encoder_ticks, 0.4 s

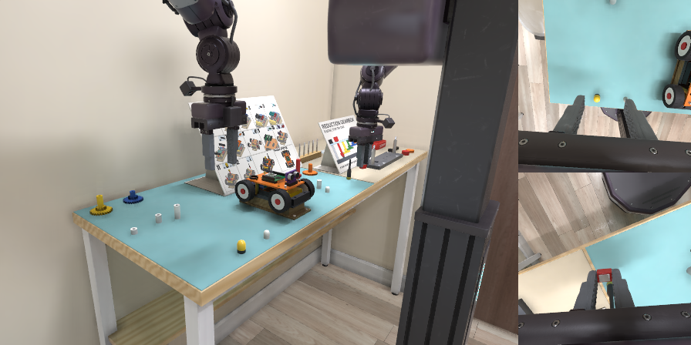R joints 67 91 -118 124 -44 -26 130, 225 -357 71, 0 -1 -100, 30 95 0, 19. L joints 100 61 -125 136 -68 -15 -19, 294 221 181, 0 0 -100, 0 -100 0, 53. Torso joints 854. Base. Camera -200 694 364, 61 -74 -29, -77 -64 1
2805,3085,709,3463,1546,1752,3525,19,3189,2744,628,3596,1275,1881,1827,53,854,0,0,2048

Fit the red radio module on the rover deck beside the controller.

2868,2918,780,3559,1340,1719,3528,9,3189,2744,628,3594,1275,1883,1826,53,853,0,0,2048
